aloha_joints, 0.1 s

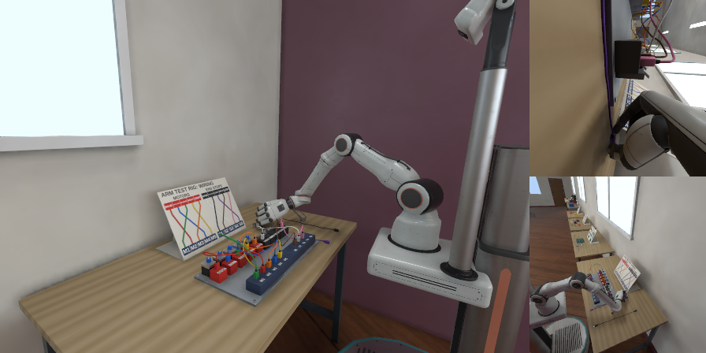R joints 23 56 87 -69 -71 -3, 797 -69 16, 82 10 -56, -5 99 11, 8, tips 19 46 176, 25 89 177, 5 62 106, -14 57 94, -30 55 85. Torso joints 521. Base. Camera 69 1027 533, 52 -83 -19, -85 -53 2
[0.399, 0.985, 1.522, -1.199, -1.243, -0.057, 0.06, 0.019, 0.046, 0.176, 0.025, 0.089, 0.177, 0.005, 0.062, 0.106, -0.014, 0.057, 0.094, -0.030, 0.055, 0.085, 0.521, 0.000, 0.000, 0.000]

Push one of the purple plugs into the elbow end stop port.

[0.396, 0.994, 1.518, -1.210, -1.227, -0.056, 0.00, 0.023, 0.060, 0.173, 0.026, 0.077, 0.174, 0.007, 0.061, 0.101, -0.014, 0.057, 0.090, -0.029, 0.055, 0.081, 0.520, 0.000, 0.000, 0.000]
